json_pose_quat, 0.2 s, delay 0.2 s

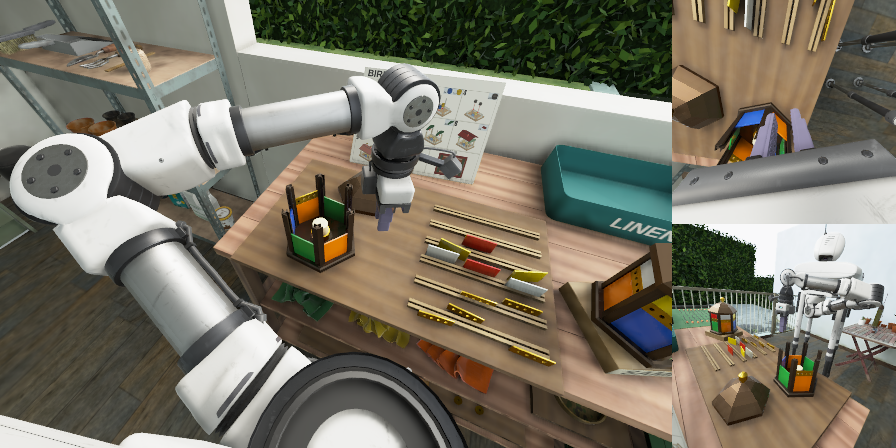R 596 -10 205, 0 0 -100, -98 -22 0, 20. Base. Camera 247 14 577, 65 12 -75, 18 -98 0
{"arm": {"position": [0.596, -0.010, 0.205], "rotation": [0.001, -0.781, 0.625, -0.001], "gripper": 0.020}, "base": [0.000, 0.000, 0.000]}

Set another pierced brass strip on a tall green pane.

{"arm": {"position": [0.540, -0.093, 0.184], "rotation": [-0.003, -0.699, 0.715, -0.001]}}
